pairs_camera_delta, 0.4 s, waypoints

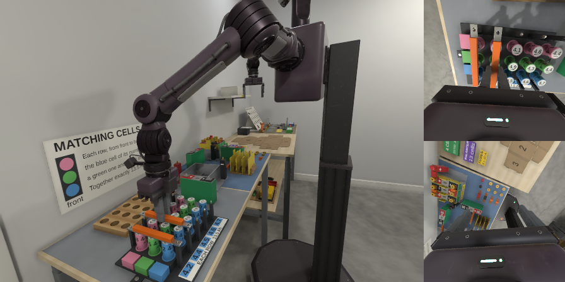R 282 -304 1294, 6 97 22, 100 -7 3, 110. L -132 201 521, 5 97 22, 41 -22 88, 14. Base. Camera 407, -5 -97 -22

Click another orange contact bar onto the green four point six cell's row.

R: position x=+0 y=+0 z=+0 | L: position x=+0 y=+14 z=+4 grip=-14 | base forward=+0 left=+0 turn_left=+0.0
